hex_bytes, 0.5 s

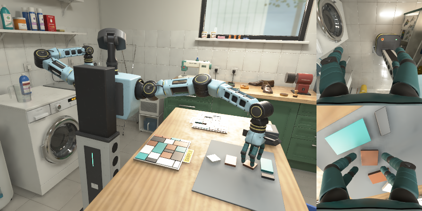R 414 480 735, 0 100 0, -72 0 -70, 54, tips 19 -35 131, 19 35 131, -19 35 131, -19 -35 131. L -506 322 1474, -1 100 0, 94 1 -35, 112, tips 19 66 131, 19 -66 131, -19 -66 131, -19 66 131. Base. Camera 522, 1 32 95, 100 -3 0

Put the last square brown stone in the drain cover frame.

80F7FE91B80080080090F8008428008007C47FF8007C17F28008397FF800800800800800800000800800800800800800800800800800800800800800800
